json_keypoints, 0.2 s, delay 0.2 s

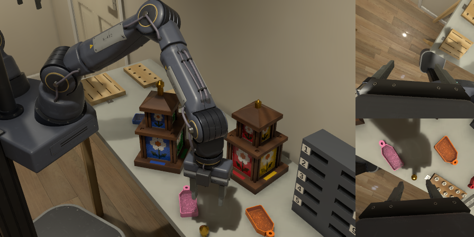R 30 -713 122, 0 0 -100, 23 -97 0, 60. L 400 382 335, 0 0 -100, 0 -100 0, 110. Base. Camera -635 -1119 885, 67 49 -56, 57 -82 -4
{"right": {"points": [29.6, -713.5, 241.5, 20.5, -674.2, 121.6, 39.1, -752.1, 121.4]}, "left": {"points": [400.6, 381.6, 454.6, 400.4, 316.6, 334.6, 400.3, 446.6, 334.6]}, "base": [0.0, 0.0, 0.000]}

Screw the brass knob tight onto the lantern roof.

{"right": {"points": [11.2, -713.8, 197.6, 3.4, -674.1, 77.7, 19.3, -752.6, 77.4]}, "left": {"points": [400.7, 381.7, 454.5, 400.4, 316.6, 334.6, 400.4, 446.6, 334.5]}}
